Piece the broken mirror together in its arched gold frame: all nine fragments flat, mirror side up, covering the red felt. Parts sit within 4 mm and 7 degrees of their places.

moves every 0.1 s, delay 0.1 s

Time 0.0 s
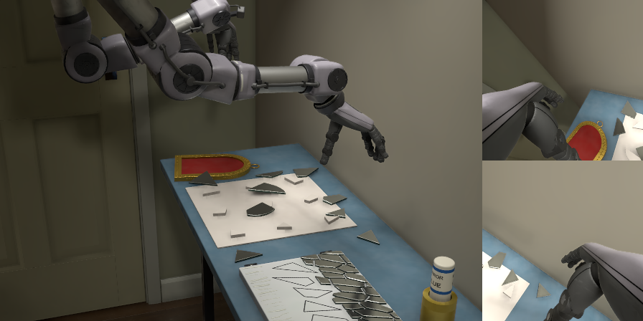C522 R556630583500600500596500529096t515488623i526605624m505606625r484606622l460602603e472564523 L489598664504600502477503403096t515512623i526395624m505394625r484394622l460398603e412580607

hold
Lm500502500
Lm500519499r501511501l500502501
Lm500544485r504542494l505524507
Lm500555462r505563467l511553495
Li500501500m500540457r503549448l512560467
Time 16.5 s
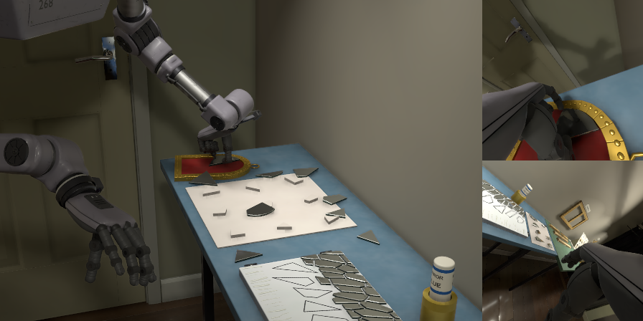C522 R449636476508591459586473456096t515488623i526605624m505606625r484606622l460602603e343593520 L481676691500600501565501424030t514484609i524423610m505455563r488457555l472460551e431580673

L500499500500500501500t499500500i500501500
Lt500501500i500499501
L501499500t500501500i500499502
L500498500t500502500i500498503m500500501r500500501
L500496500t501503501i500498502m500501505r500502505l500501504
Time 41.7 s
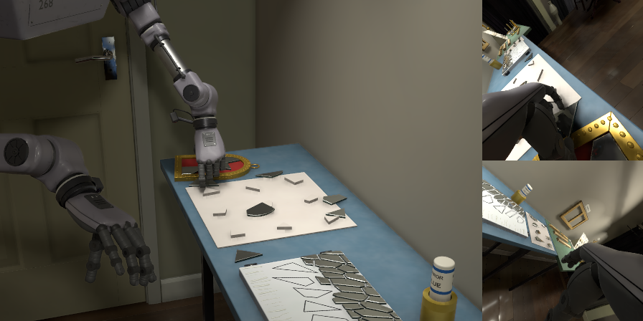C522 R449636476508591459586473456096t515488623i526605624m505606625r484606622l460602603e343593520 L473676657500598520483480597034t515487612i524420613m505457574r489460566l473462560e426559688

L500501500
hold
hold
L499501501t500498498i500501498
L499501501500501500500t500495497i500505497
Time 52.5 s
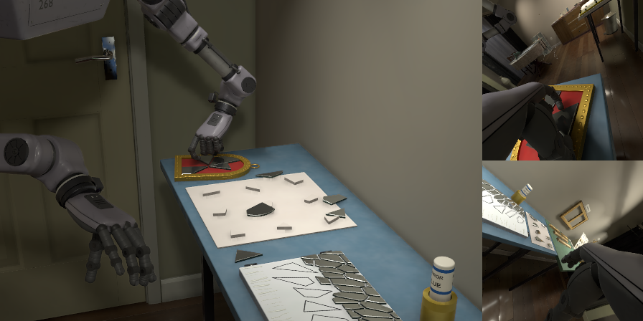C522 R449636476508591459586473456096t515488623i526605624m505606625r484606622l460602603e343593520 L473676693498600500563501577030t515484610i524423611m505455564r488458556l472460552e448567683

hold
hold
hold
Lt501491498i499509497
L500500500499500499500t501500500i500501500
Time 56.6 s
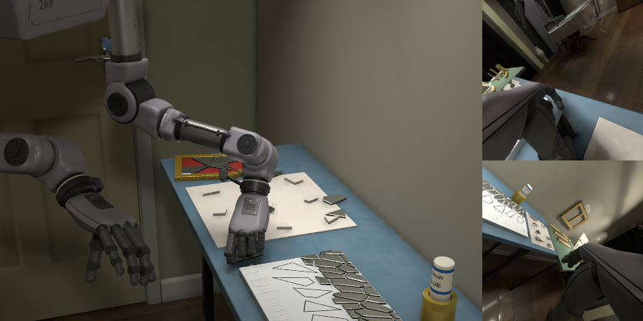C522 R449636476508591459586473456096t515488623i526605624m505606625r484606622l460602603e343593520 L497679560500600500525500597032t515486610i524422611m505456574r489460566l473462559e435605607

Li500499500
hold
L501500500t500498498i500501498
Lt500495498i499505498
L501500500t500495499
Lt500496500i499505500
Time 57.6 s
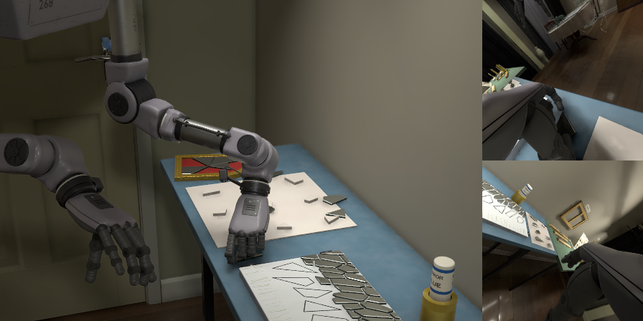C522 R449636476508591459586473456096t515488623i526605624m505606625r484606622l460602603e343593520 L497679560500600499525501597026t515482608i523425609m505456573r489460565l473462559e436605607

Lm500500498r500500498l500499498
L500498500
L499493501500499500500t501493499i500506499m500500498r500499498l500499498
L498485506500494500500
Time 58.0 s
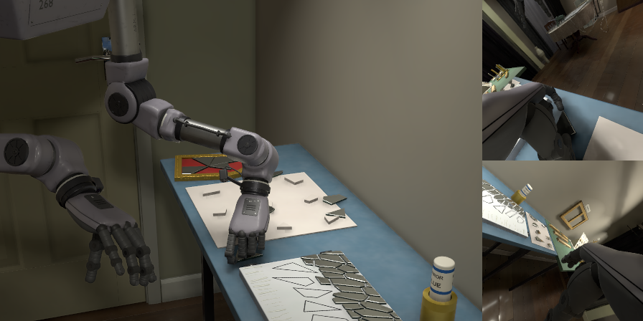C522 R449636476508591459586473456096t515488623i526605624m505606625r484606622l460602603e343593520 L497678560500600499525501597026t515481609i523425610m505456571r489460563l473462557e435605608

L497480512500489500500t501493499i500506498
L495481522500481500500t500495499i499505499m500500499r500500499
L494484529500474500500t500504501i500500501m500500505r500501504l500501504
L494490525500478501500t500503501i500502502
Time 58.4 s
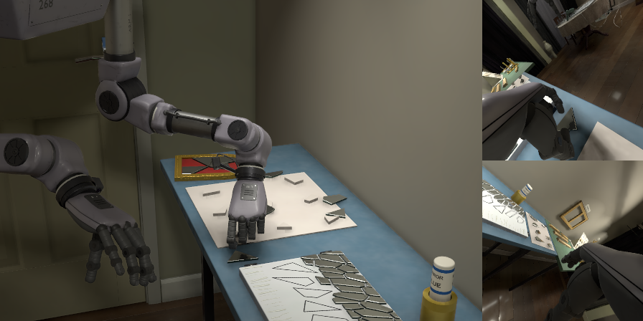C522 R449636476508591459586473456096t515488623i526605624m505606625r484606622l460602603e343593520 L496671565500600499509501600014t516473607i523433608m505456569r489459561l473461555e428604614

L497496513500489500500t500500501i500503502
Lt500496500i500504500
Lt500495500i500505500r500500501
Lt500496500i500505500
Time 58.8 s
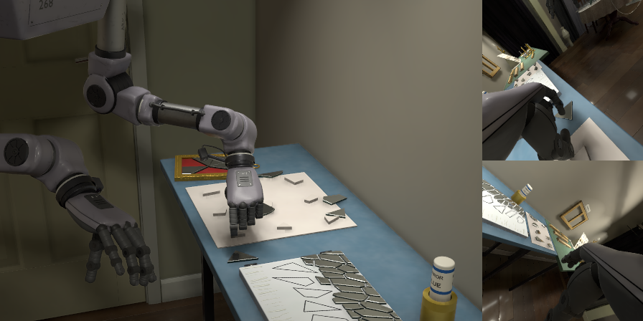C522 R449636476508591459586473456096t515488623i526605624m505606625r484606622l460602603e343593520 L495669572500600499489501599012t516473608i522436610m505456574r489460566l473462559e421603621

L500500500i500505500
Lt500498500i500505500
Lt499497500i499505500
Lt499497500i499505500
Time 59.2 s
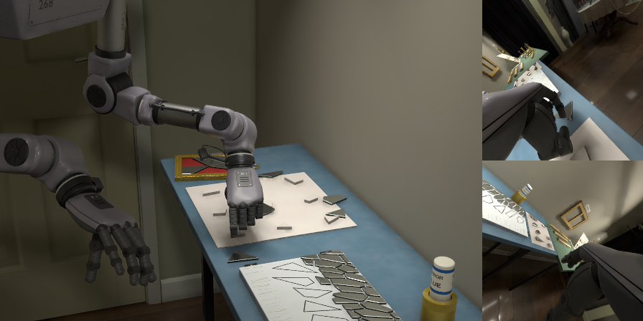C522 R449636476508591459586473456096t515488623i526605624m505606625r484606622l460602603e343593520 L495669572500600500489500599006t516470608i522442610m505456574r489460566l473462559e421603621

Lt500496500i500505500
Lt500496500i499505500
Lt500495500
Lt500501500i501492500
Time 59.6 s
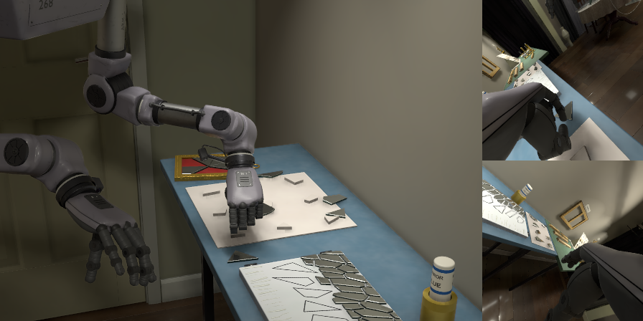C522 R449636476508591459586473456096t515488623i526605624m505606625r484606622l460602603e343593520 L495669572500600500489500599000t515465609i521449610m505456574r489460566l473462559e421603621

L500499500t500506500i501487500
L500498500t500510500i501486500
L500498500t500511500i501488500
L500498500t500511501i501489500
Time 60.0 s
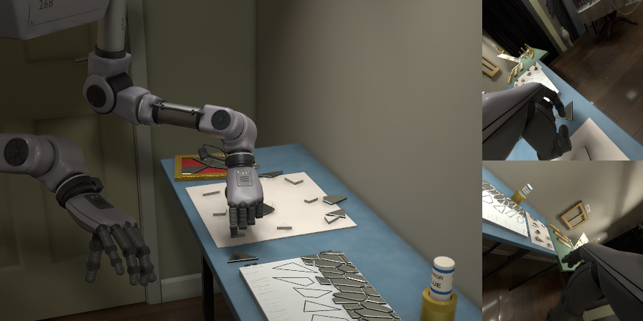C522 R449636476508591459586473456096t515488623i526605624m505606625r484606622l460602603e343593520 L495668572500600500489500599008t515470609i522438610m505456574r489460566l473462559e421603621

Lt500510501i501489500
L500498500t500509501i501492501
Lt500506500
L500497500
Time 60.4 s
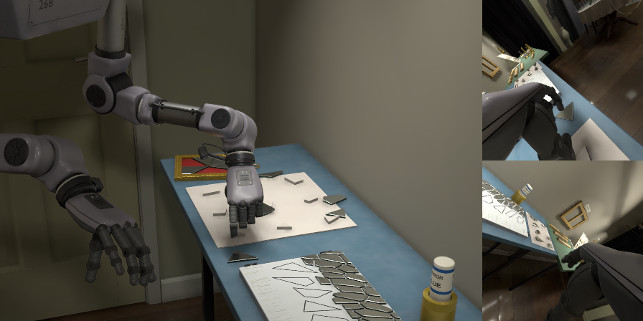C522 R449636476508591459586473456096t515488623i526605624m505606625r484606622l460602603e343593520 L495668572500600500489500599028t515483610i524424610m505456574r489460566l473462559e421603621

L500494500500501500500i500499500
L500494497500505500500
L500501491500512500500
L500509485500520500500
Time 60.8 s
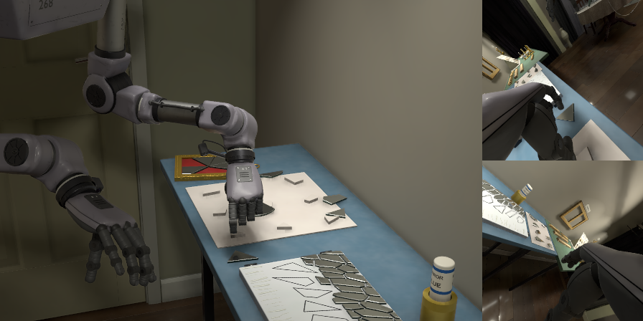C522 R449636476508591459586473456096t515488623i526605624m505606625r484606622l460602603e343593520 L495666571500600500492500600032t515486609i524422611m505456574r489460566l473462559e421603621

L500514481500525500500
L500516480500528501500
L500516480500527501500
L500516484500523501500
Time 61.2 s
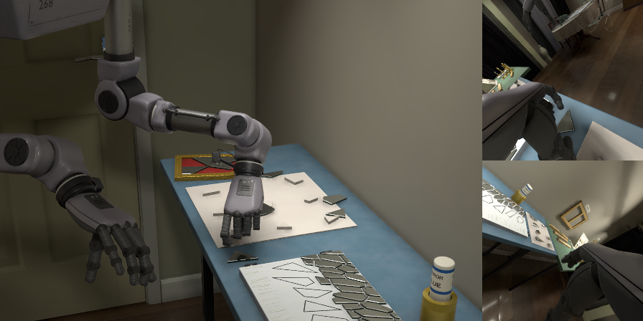C522 R449636476508591459586473456096t515488623i526605624m505606625r484606622l460602603e343593520 L495672563500600500531501595032t515486609i524422611m505456574r489460566l473462559e434605609

L500516489500515500500
L500513495500507500500
L499510499500503500500
L500506500
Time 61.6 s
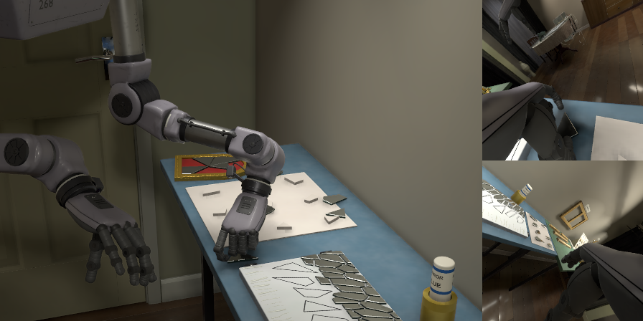C522 R449636476508591459586473456096t515488623i526605624m505606625r484606622l460602603e343593520 L494678559499600499549501587032t515486609i524422611m505456574r489460566l473462559e439604604

hold
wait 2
Lt500497499i500503499
Lt500495499i499505499
hold
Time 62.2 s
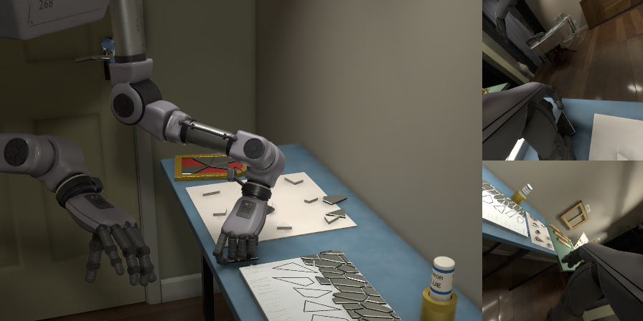C522 R449636476508591459586473456096t515488623i526605624m505606625r484606622l460602603e343593520 L494679559499600499549501587031t515485609i524423610m505456574r489460566l473462559e439604604

Li500502500
Lt501494499i500504498m500500499r500500499l500500499
Lm500500498r500500498l500500498
Li500504499m500500497r500500497
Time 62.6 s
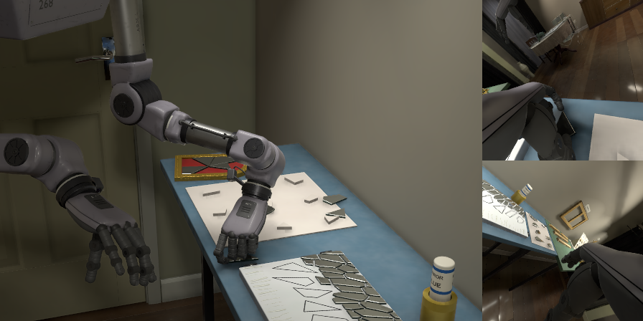C522 R449636476508591459586473456096t515488623i526605624m505606625r484606622l460602603e343593520 L495679559499600499549501587026t515482609i523425610m505456574r489460566l473462559e439604604

L500500500t501494499i500506499m500500497l500500498
L500498500r500499498
L500495500t501493498i500507498m500500498r500499498l500499498
L500492500
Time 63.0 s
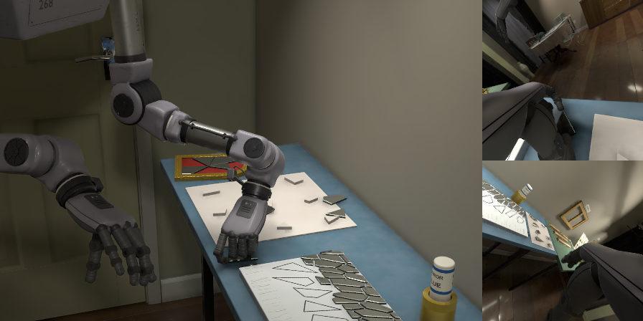C522 R449636476508591459586473456096t515488623i526605624m505606625r484606622l460602603e343593520 L494678559499600500549501587026t515482609i523426610m505456570r489459563l473462557e439604604

L500491500t501491498i499508497m500500498r500500498
L500494500
Lt501490498i499510497m500500498l500500499
hold
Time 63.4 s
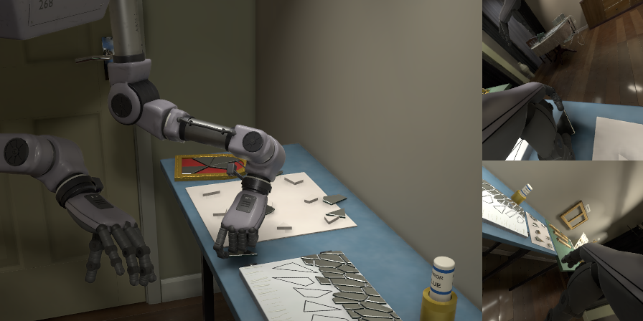C522 R449636476508591459586473456096t515488623i526605624m505606625r484606622l460602603e343593520 L494676559499600500549501587026t515481609i523425610m505456568r488459561l473461555e438604604

Lt502488497i499511496r500499499l500500499
L500498501500499500500
L499492504500496500500t503487496i499513495m500500499r500499498l500500499
L498486510500491500500
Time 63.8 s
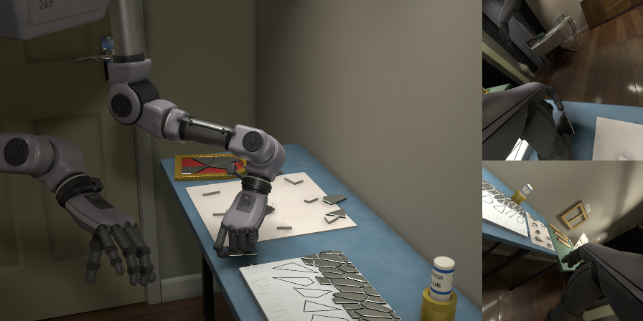C522 R449636476508591459586473456096t515488623i526605624m505606625r484606622l460602603e343593520 L494675559499600499548501588026t514481609i523426610m505456567r488458560l473461554e437604605

L496485519501483500500t503485496i499514495m500499498l500499499
L495486526501475500500
L494489530500471500500t503484496i499515494r500500499l500499499
L494492531500470500500
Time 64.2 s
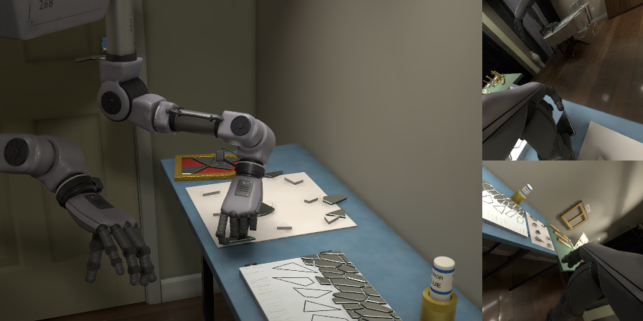C522 R449636476508591459586473456096t515488623i526605624m505606625r484606622l460602603e343593520 L493669566499600500527500596026t514481609i523426610m505455565r488458558l472461553e429604614

L494494533500469500500t503483495i499517493m500500499r500500499l500500499
L493495532500469499500
L493496533500469499500t504481494i499518492m500500498r500499499l500500499
L493498532500469499500
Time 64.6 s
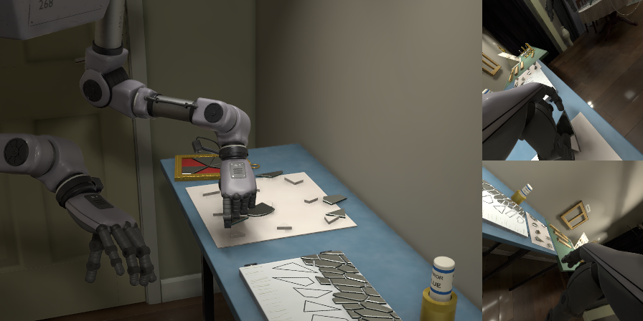C522 R449636476508591459586473456096t515488623i526605624m505606625r484606622l460602603e343593520 L491666580499600500482500598026t514481609i523426610m505455564r488458557l472460552e416601630

L494498532500469500500
L494498532500469500500
L494499533501469499500
L494500531501469499500
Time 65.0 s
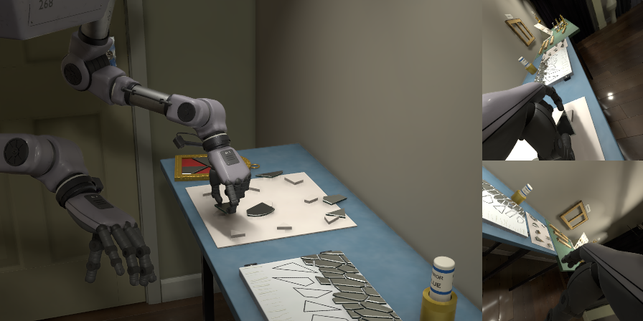C522 R449636476508591459586473456096t515488623i526605624m505606625r484606622l460602603e343593520 L488665595499600499436500577026t514481609i523426610m505455563r488457556l472460551e401592642

L493500532501469500500
L493500532501469500500
L494500532501469499500
L493501532501469499500
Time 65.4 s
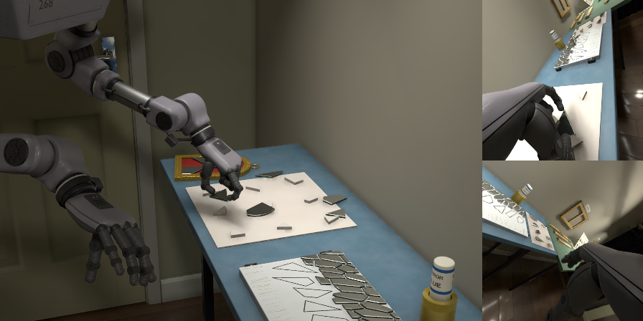C522 R449636476508591459586473456096t515488623i526605624m505606625r484606622l460602603e343593520 L485664609499600500409500541026t514481609i523426610m505455563r488457556l472460551e392586644

L493501532501469500500
L493500533501468500500
L494500532501469500500
L494501532501469500500
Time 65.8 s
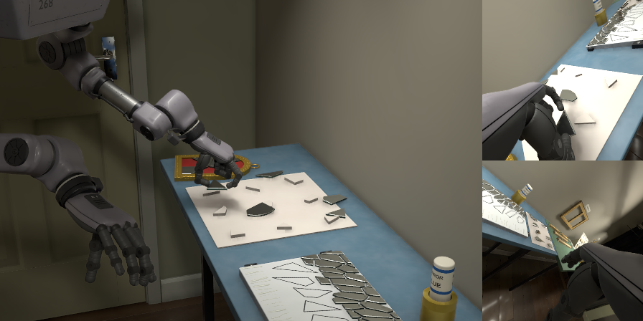C522 R449636476508591459586473456096t515488623i526605624m505606625r484606622l460602603e343593520 L483664621500600499400500502026t514481609i523426610m505455563r488457556l472460551e389582647

L494501533501468500500
L494500533502468500500
L494500533502468500500
L494501533501468500500
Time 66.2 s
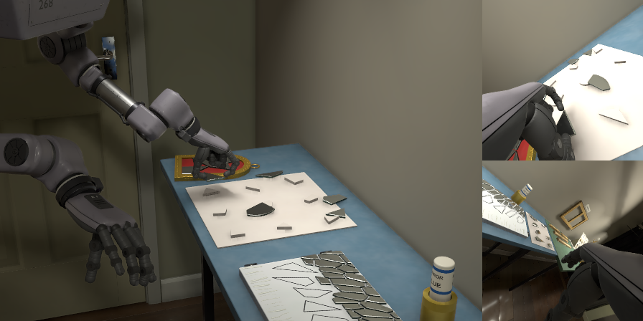C522 R449636476508591459586473456096t515488623i526605624m505606625r484606622l460602603e343593520 L480664636500600500412500453026t514481609i523426610m505455563r488457556l472460551e390580651

L494501534501468500500
L494501534501468501500
L494502533501469501500
L494503533501468500500
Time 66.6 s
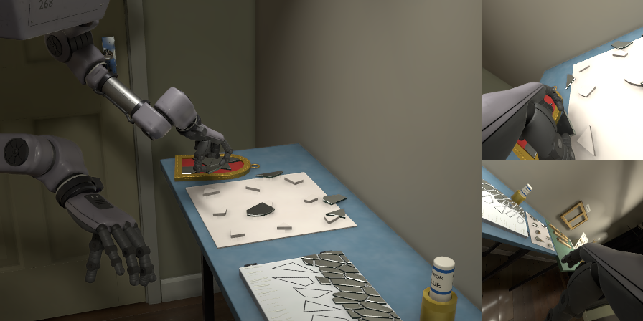C522 R449636476508591459586473456096t515488623i526605624m505606625r484606622l460602603e343593520 L478664650500600499442500418026t514481609i523426610m505455563r488457556l472460551e395580657

L493504533501468500500
L493505533501468501500
L494508533501468501500
L495510531501470501500
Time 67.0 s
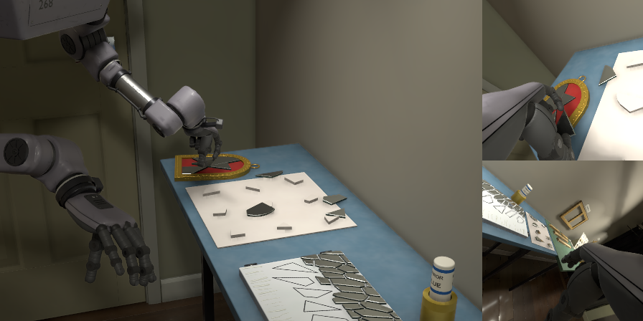C522 R449636476508591459586473456096t515488623i526605624m505606625r484606622l460602603e343593520 L475666664501600500484500401026t514481609i523426610m505455563r488457556l472460551e403580664

L495513525501476501500
L496515518501482501500
L498514509500490501500
L500510503
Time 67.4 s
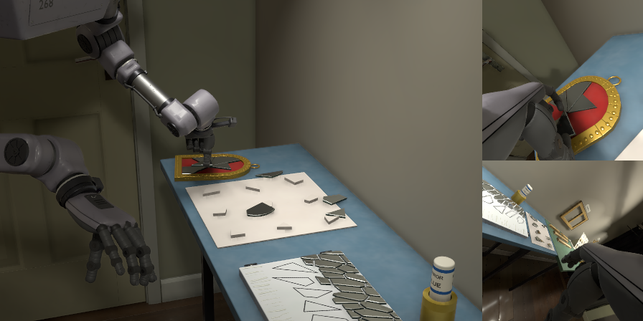C522 R449636476508591459586473456096t515488623i526605624m505606625r484606622l460602603e343593520 L473672673501600501516501401026t514481609i523426610m505455563r488457556l472460551e410581666

hold
hold
L500500500
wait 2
L499502500501496500500
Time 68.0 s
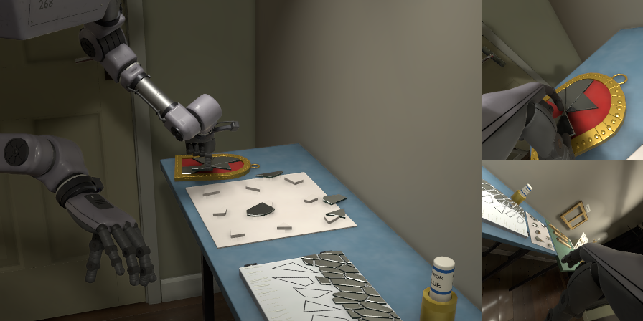C522 R449636476508591459586473456096t515488623i526605624m505606625r484606622l460602603e343593520 L473674673500600501517501402026t514481609i523426610m505455563r488457556l472460551e410582665

L499505500501493501500
L500505500500494501500
L500504500
L500504501
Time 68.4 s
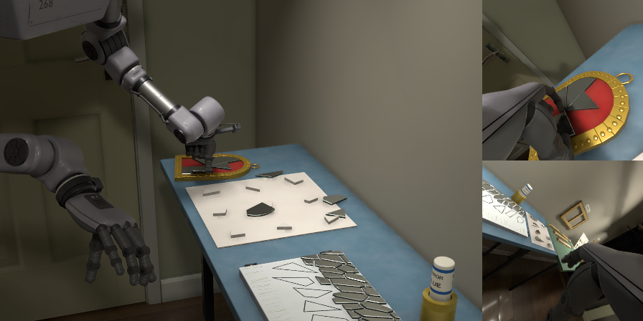C522 R449636476508591459586473456096t515488623i526605624m505606625r484606622l460602603e343593520 L473675673499600501524501403026t514481609i523426610m505455563r488457556l472460551e412584664

L500504500
L500502500
Lt505481494i498518493r500500499
hold
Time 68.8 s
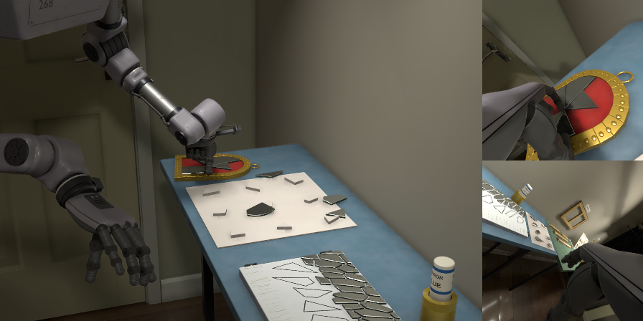C522 R449636476508591459586473456096t515488623i526605624m505606625r484606622l460602603e343593520 L473676674499600501524501403026t514481609i523426610m505455563r488457556l472460551e412585663

hold
Lt502490498i499509497
L500500500500500501500t499500500i500500499r500500501
Lt499501500i500499500
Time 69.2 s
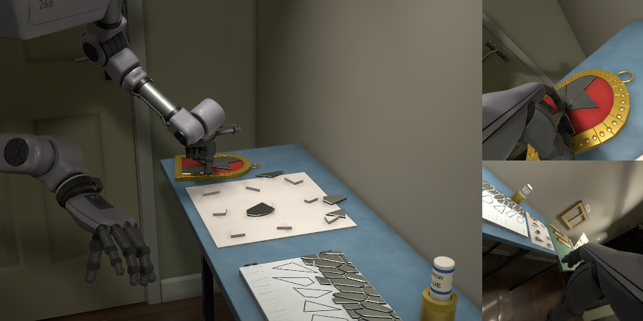C522 R449636476508591459586473456096t515488623i526605624m505606625r484606622l460602603e343593520 L473676674499600501524501403026t515481609i523425610m505455563r488457556l472460551e412584663

hold
L500499500t500502500i500498500
L500497500t500502500
L501492500t500503500m500501503r500501502l500501502
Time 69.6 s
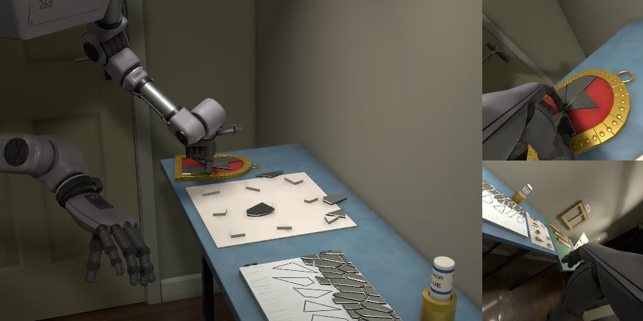C522 R449636476508591459586473456096t515488623i526605624m505606625r484606622l460602603e343593520 L473676674498600501524501403028t514482609i524424610m505455563r488457556l472460551e412584663

L503488499t501502500m500501507r500501505l500501504
L514485498500498500500m500502507r500501505l501502505
L528484496499495499500m500500506r500501505l500501505
L543489493498493498500m500500504r500501504l500501504
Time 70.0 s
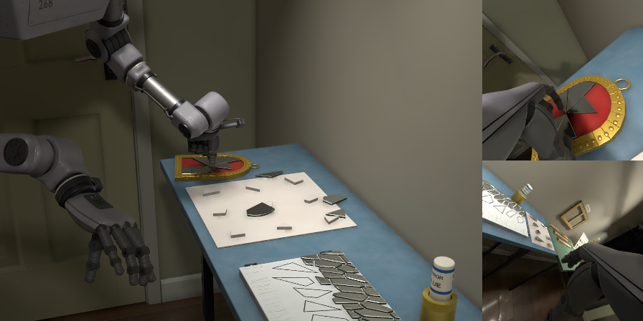C522 R449636476508591459586473456096t515488623i526605624m505606625r484606622l460602603e343593520 L479670673499600501528501404030t515485609i524423610m505457571r488458562l473462557e417583667

L551496492497491498500m500499503r500502504
L555500491495491499500t500500499m500500502
L554502493494491499500
L551507494493491498500
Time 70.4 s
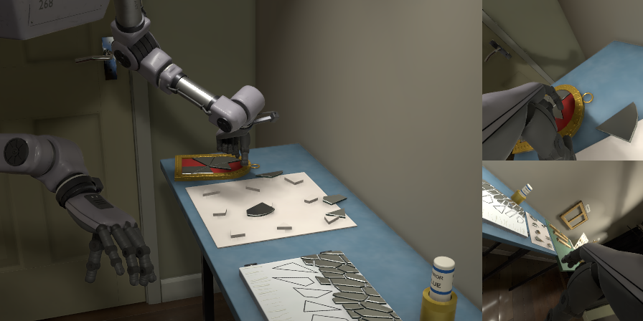C522 R449636476508591459586473456096t515488623i526605624m505606625r484606622l460602603e343593520 L501669669501600494540494408030t515484608i524423610m505457574r489460566l473463559e436589663

L547512493493492498500
L532516495495495499500
L515518497497498499500
L503515498
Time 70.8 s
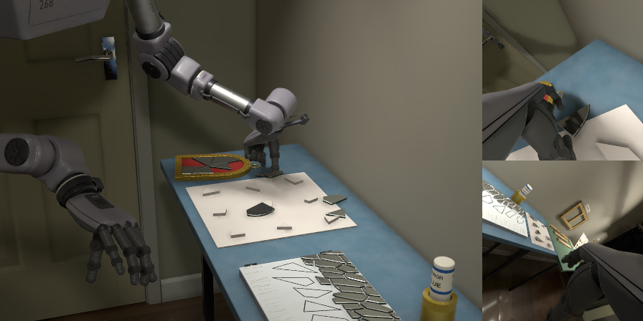C522 R449636476508591459586473456096t515488623i526605624m505606625r484606622l460602603e343593520 L515675667503599487547487413030t515484608i524423610m505457574r489460566l473463559e448592656

L500509499
L501504500
hold
hold
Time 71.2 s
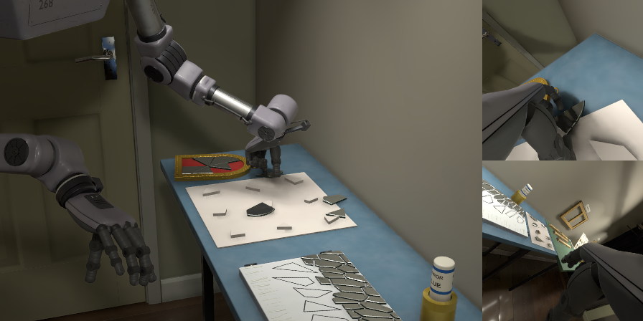C522 R449636476508591459586473456096t515488623i526605624m505606625r484606622l460602603e343593520 L516678666504599486547486413030t515484608i524423610m505457574r489460566l473463559e450594652

hold
L499501500t500497500i500504500
Lt500495500i500505499
Li500505499
Lt500495500i500505500
L500500500500499500500i500504500
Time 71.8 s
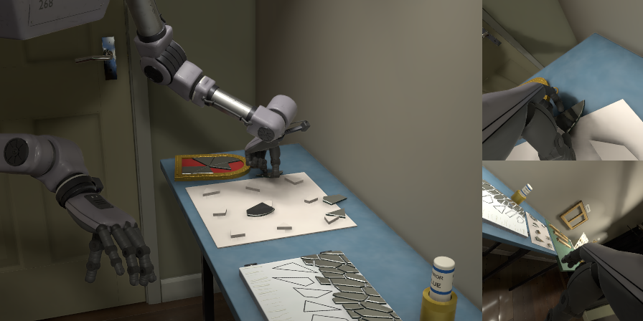C522 R449636476508591459586473456096t515488623i526605624m505606625r484606622l460602603e343593520 L515678666504599486547486413023t516480608i523428609m505457574r489460566l473463559e450594652

Lt500497500i500504500
Lt500499499i500503499
Lt501498499i500503499m500500498r500499498l500500499
Lt501496499i500505499l500500498
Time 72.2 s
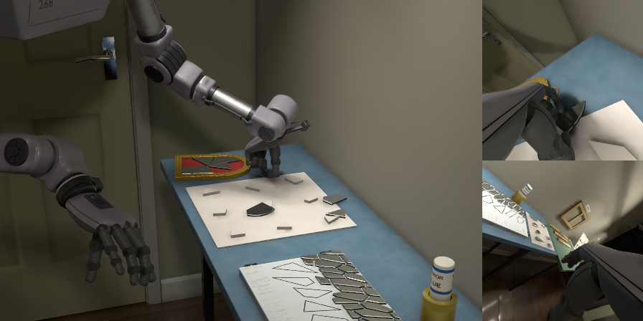C522 R449636476508591459586473456096t515488623i526605624m505606625r484606622l460602603e343593520 L515678666504599486548486413020t515479608i523431609m505457573r489460566l473463559e450594652

Lt501495499m500500497r500500497
L500497500t501494499i500506498m500500497r500500498l500499498
L499493500500501500500t501493498i500507497r500500498
L496485502501503500500t501492498i500508497m500500498r500499498l500499498
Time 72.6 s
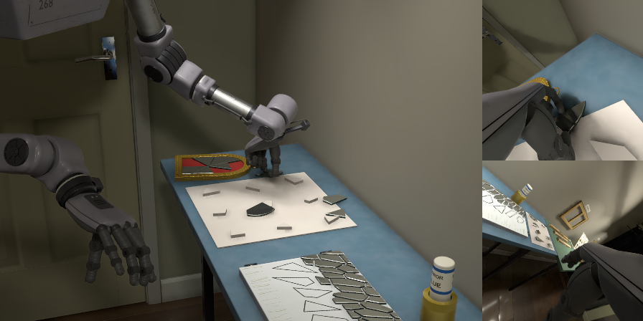C522 R449636476508591459586473456096t515488623i526605624m505606625r484606622l460602603e343593520 L515677666504599486547486413020t515479609i523431610m505457570r489460562l473462556e449593653

L490479503503506500500
L476478504506514500500t501490497i499509496m500500498r500500498
L461482505507522500500
L452488507507526501500t501489497i499511496r500500499l500500499
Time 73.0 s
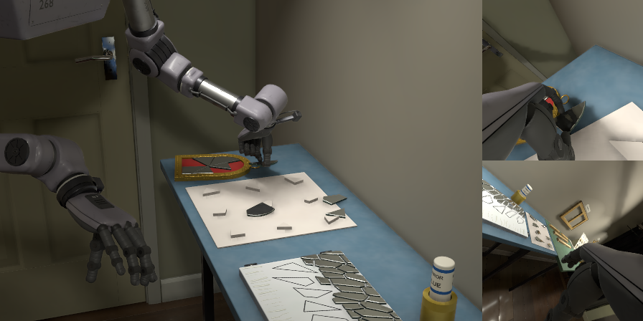C522 R449636476508591459586473456096t515488623i526605624m505606625r484606622l460602603e343593520 L506668668502600493529492405020t515479609i523431610m505457568r489459560l473461555e437589662

L450493508507528501500
L451499507505528500500t502488496i499512495m500499499r500499499l500500499
L454505507503527500500
L466512506502520500500t502486496i499513494m500499498r500499499l500499499
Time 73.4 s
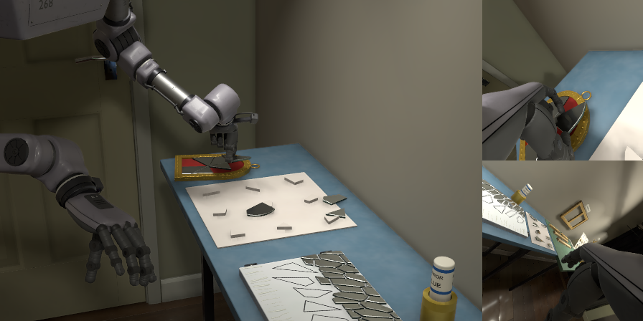C522 R449636476508591459586473456096t515488623i526605624m505606625r484606622l460602603e343593520 L485667672500600500489500401020t515479609i523431610m505456567r488458559l473461554e414580669

L479517503501512500500
L492516500500505500500t502485495i499514493r500500499l500499499
L498510501
Lt503483494i499516492m500500499r500500498l500500499
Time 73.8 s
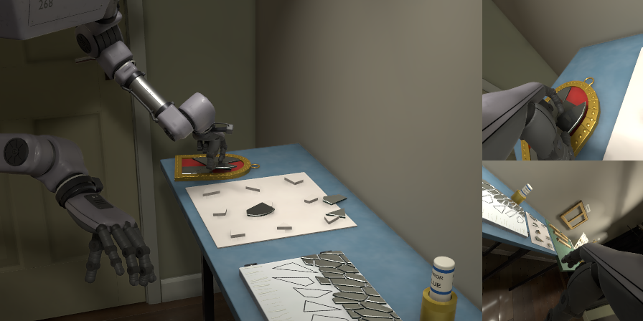C522 R449636476508591459586473456096t515488623i526605624m505606625r484606622l460602603e343593520 L480673673500600501478501402021t514478609i523431610m505455565r488458558l472460553e408580666

L500501500
hold
Lt503482493i499517491m500500498r500499499l500500499
hold
L501503501499499497500
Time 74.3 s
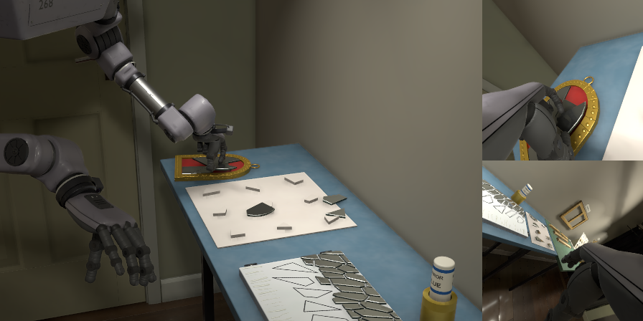C522 R449636476508591459586473456096t515488623i526605624m505606625r484606622l460602603e343593520 L480674673500600501479501402021t515478609i523431610m505455563r488457556l472460552e408581666

L501505502499498495500
L500505502
L500504500
L500504500
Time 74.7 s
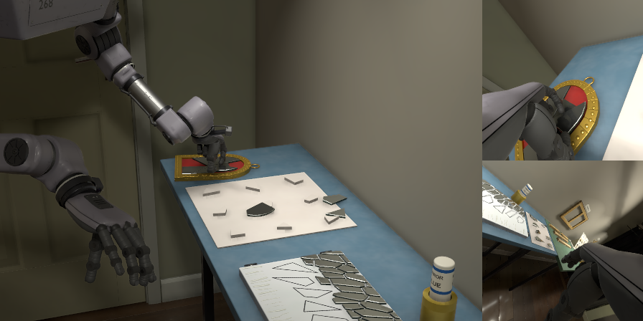C522 R449636476508591459586473456096t515488623i526605624m505606625r484606622l460602603e343593520 L480676673505600500480501402020t515478609i523431610m505455563r488457556l472460551e408581665

L500503500
L500502500
hold
hold
